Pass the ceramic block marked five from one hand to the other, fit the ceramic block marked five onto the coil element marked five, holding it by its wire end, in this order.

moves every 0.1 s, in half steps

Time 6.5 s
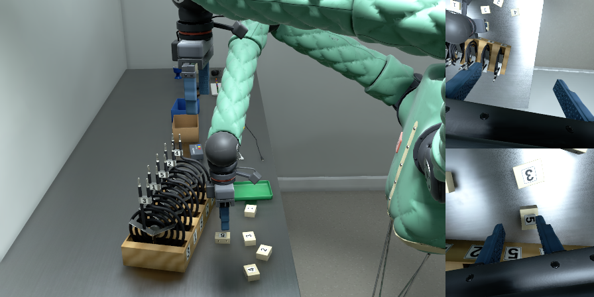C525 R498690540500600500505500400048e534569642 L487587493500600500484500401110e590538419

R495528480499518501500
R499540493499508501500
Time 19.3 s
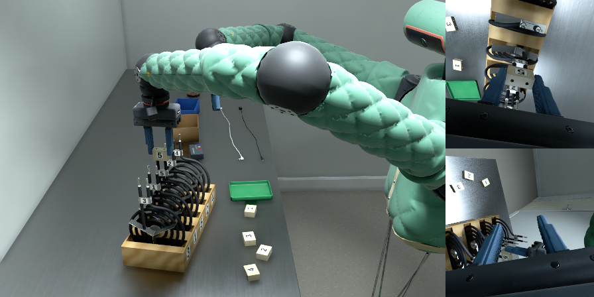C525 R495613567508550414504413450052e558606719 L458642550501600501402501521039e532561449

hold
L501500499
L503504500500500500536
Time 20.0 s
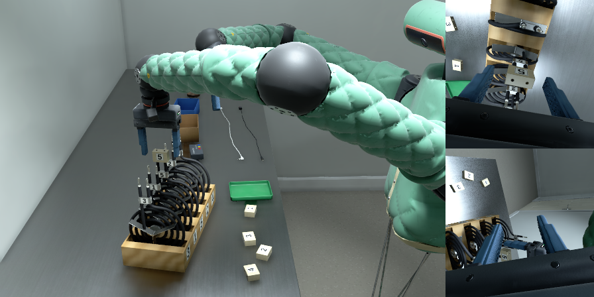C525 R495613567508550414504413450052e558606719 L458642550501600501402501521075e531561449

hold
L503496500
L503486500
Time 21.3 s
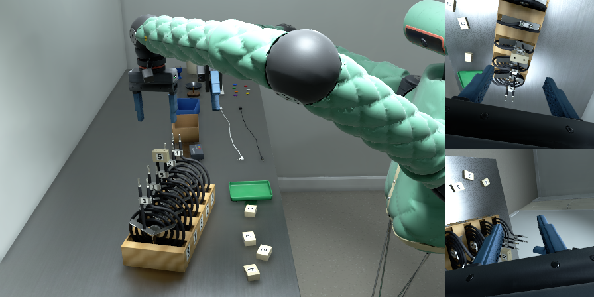C525 R494613567508550414504413450052e558606719 L457619550502600501402501521075e535556449

hold
hold
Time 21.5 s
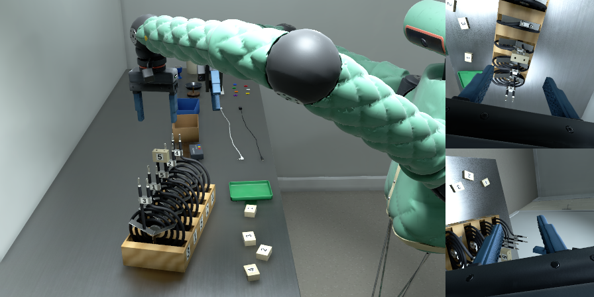C525 R495613567508550414504413450052e558606719 L457619550501600501402501521075e535556449

hold
L501500499
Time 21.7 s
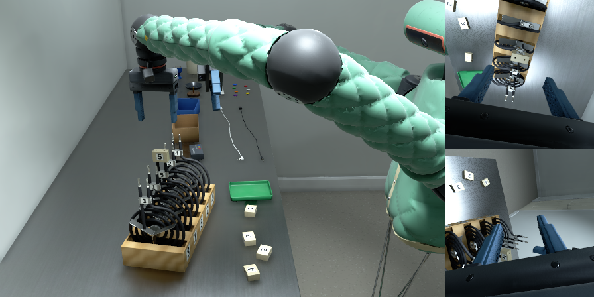C525 R495613567508550414504413450052e558606719 L457619550501600501402501521075e535556449

hold
L503498500
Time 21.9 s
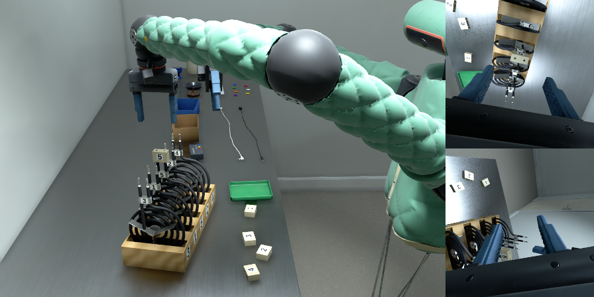C525 R494613567508550414504413450052e558606719 L457619550501600501402501521075e535557449

hold
hold
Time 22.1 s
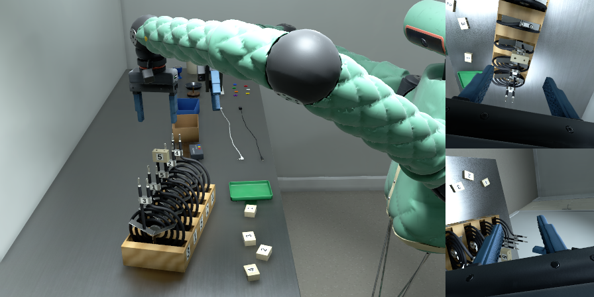C525 R494613567508550414504413450052e558606719 L457619550501600501402501521075e535556449

hold
hold
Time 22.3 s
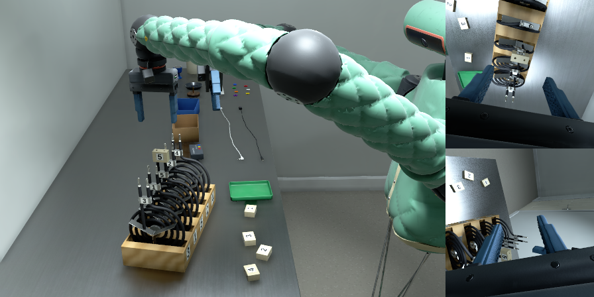C525 R495613567508550414504413450052e558606719 L457619550501600501402501521075e535556449

hold
hold
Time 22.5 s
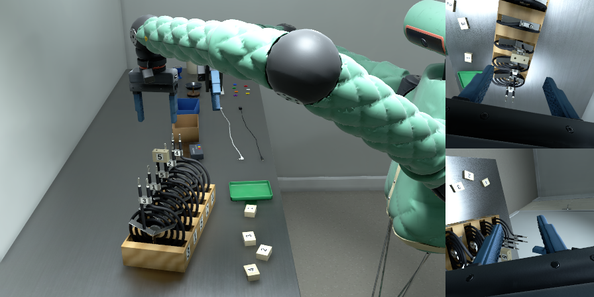C525 R494613567508550414504413450052e558606719 L457619550501600501402501521075e535556449

done
